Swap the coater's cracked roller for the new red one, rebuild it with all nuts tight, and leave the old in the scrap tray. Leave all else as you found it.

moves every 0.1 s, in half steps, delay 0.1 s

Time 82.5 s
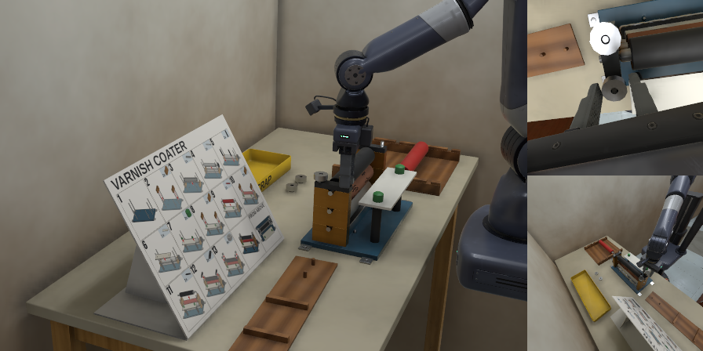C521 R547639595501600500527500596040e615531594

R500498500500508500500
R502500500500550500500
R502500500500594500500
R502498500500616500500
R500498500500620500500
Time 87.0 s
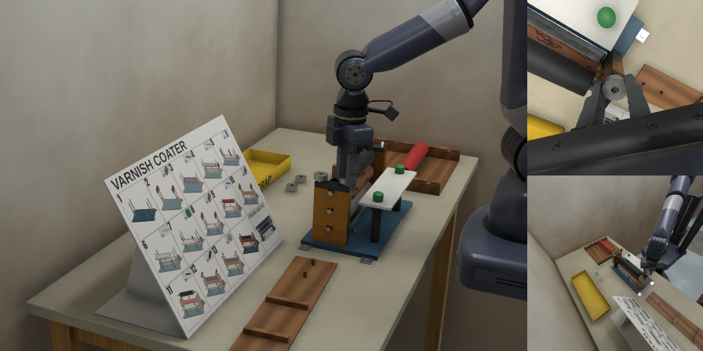C521 R547639595501600500550500413027e615531594

R502500502502382502500
R502500502502380500500
R502500502502380502500
R502500502502382502500
R502500502502380502500
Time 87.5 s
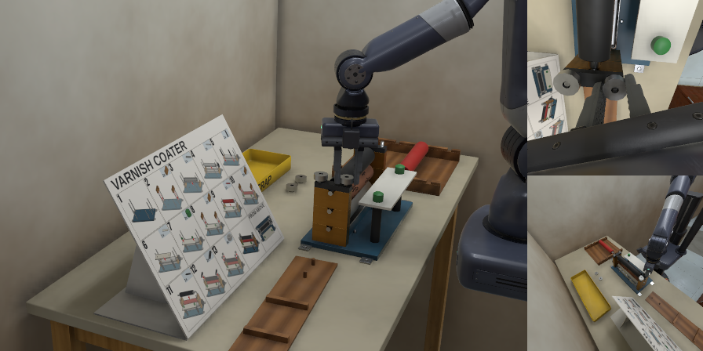C521 R547639595501600499600499508027e616531594

R500500502502378502500
R500500502502378502500
R500500502502388502500
R500500502500430502500
R500500502500476502500
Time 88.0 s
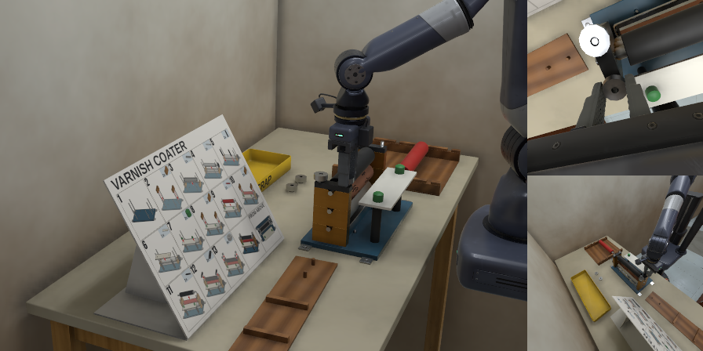C521 R547639595501600500531500595027e615531594

hold
hold
R500500502500500502513
hold
hold
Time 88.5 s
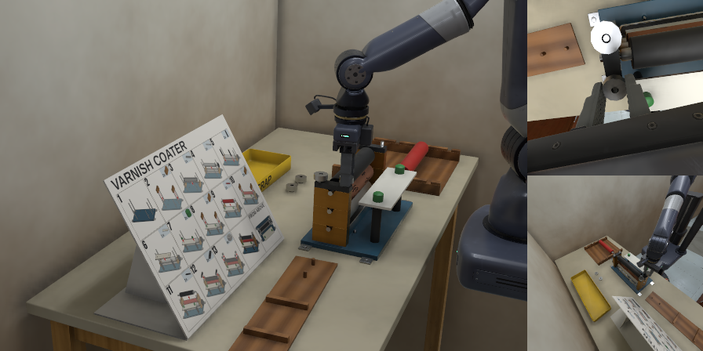C521 R547639595501600500527500596030e615531594

hold
R502498500500508500500
R502498500500550500500
R502498500500596500500
R502500500500616500500
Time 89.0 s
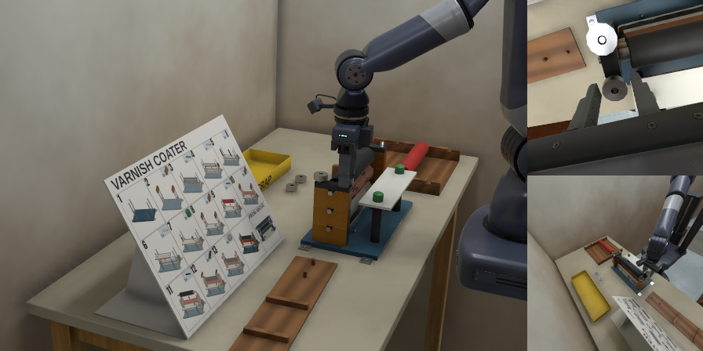C521 R547639595500600500542500591040e616531594

R500500502500620500500
R500500502498618500500
R502498500498622500500
R502498500500620500500
R502500500500618500500
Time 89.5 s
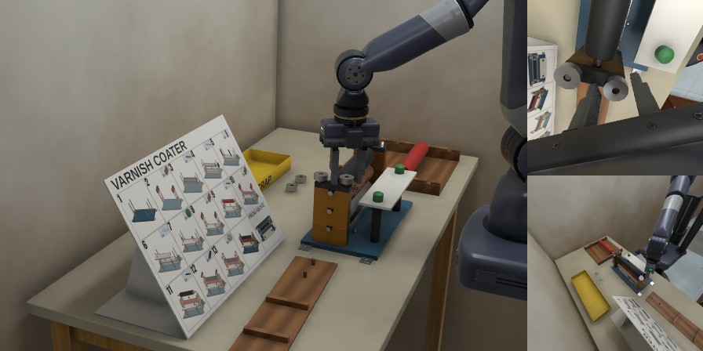C521 R547639595500600500600500503040e616531594

R502500500498618500500
R502498502498620500500
R500498502500620500500
R500500500500620500500
R502500500498618500500
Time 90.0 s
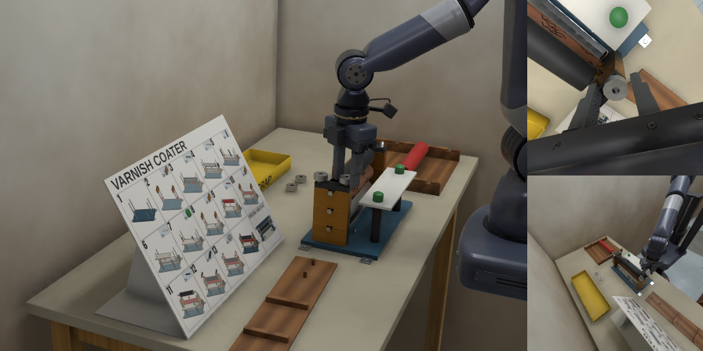C521 R547638595500600500536500407040e616531594

R502500500498618500500
R502498502498620500500
R502498500500618500500
R502498500500620500500
R502500500498620500500
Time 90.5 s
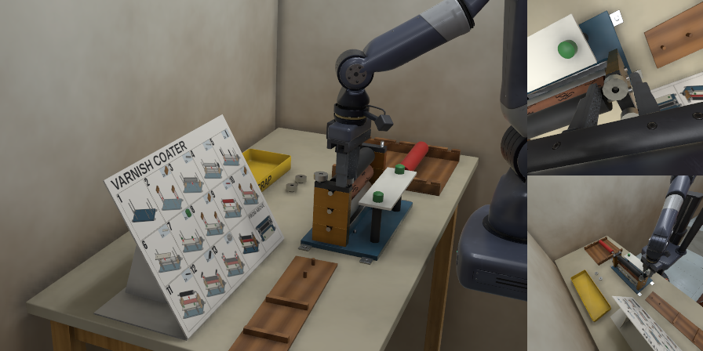C521 R547638595500600500432500427040e616530594

R500500502498620500500
R500500502498620500500
R502498500500618500500
R502498500500618500500
R502500500500620500500
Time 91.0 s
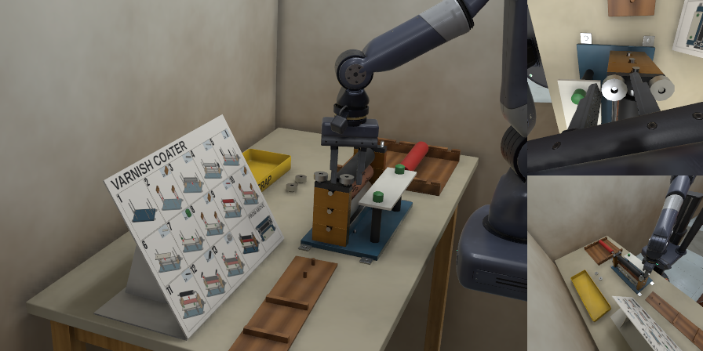C521 R547639595500600500402500519040e616531594

R502500502498614500460
R502500500498570500500
R500498500500524500500
hold
R500498502500492500500
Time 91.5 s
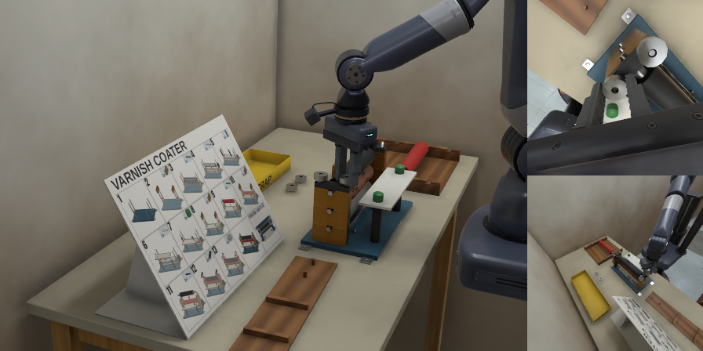C521 R547639595500600500442500582027e616531594

R500498502500450502500
R500498502502404502500
R500498502502382500500
R500498502502380500500
R500498502502380502500
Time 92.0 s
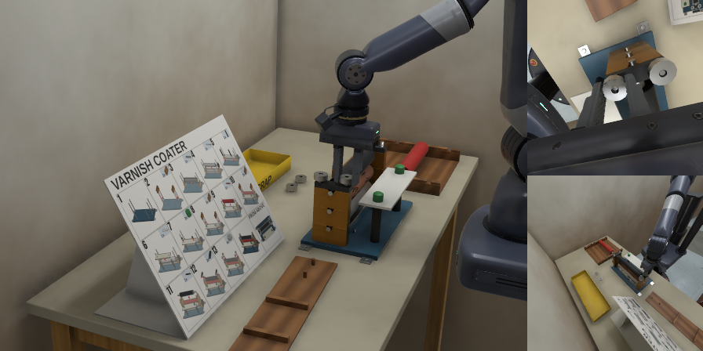C521 R547639595500600500407501536027e616531594

R500498502502380502500
R502498502502382502500
R502498502502378502500
R502498502500378502500
R502498502500378502500
